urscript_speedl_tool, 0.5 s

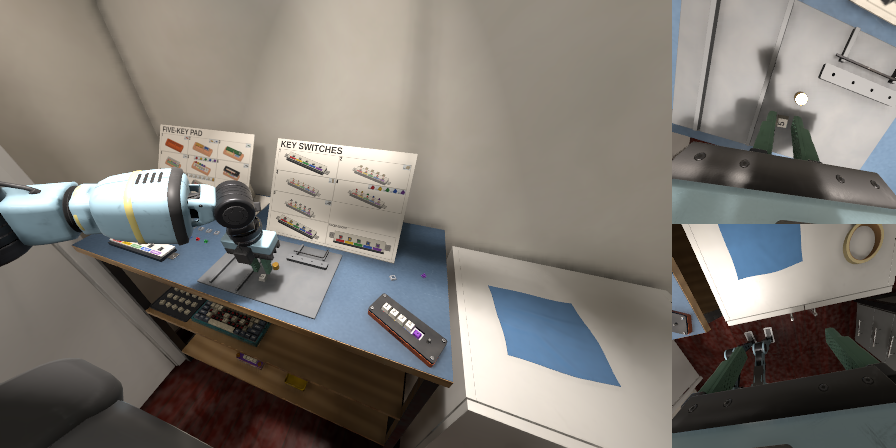R 454 269 80, 0 100 0, 95 0 -32, 110. L -188 430 391, 2 99 14, 98 0 -20, 22. Base. Camera 469, 0 60 80, 100 0 0

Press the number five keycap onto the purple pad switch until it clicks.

speedl(in_tool([0.000, 0.000, 0.000, 0.00, 0.00, 0.00]), a=5) # right
rq_move(0) # right
speedl(in_tool([0.000, -0.001, 0.010, 0.00, -0.01, -0.02]), a=5) # left
rq_move(204) # left
set_base([0.000, 0.000, 0.000])
